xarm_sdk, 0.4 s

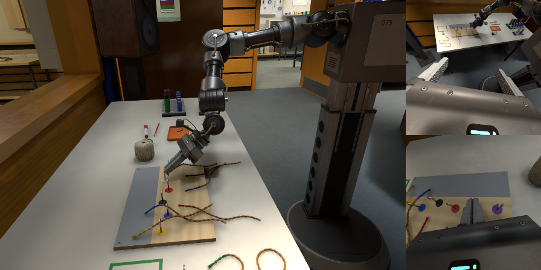R 383 -787 45, 29 -72 -63, -93 -38 0, 3. L 540 59 457, -21 -82 -53, -96 28 -7, 110. Camera 1092 -618 492, -91 -7 -42, -6 100 -2
right.set_servo_cartesian([382.8, -787.2, 45.3, 179.9, -50.9, -67.6])
right.set_gripper_position(22)
left.set_servo_cartesian([540.1, 58.9, 456.9, -172.9, -57.4, -112.6])
left.set_gripper_position(850)

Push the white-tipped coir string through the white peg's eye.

right.set_servo_cartesian([383.3, -788.5, 48.2, 180.0, -51.5, -67.9])
right.set_gripper_position(0)
left.set_servo_cartesian([539.7, 59.3, 457.0, -172.8, -57.5, -112.6])
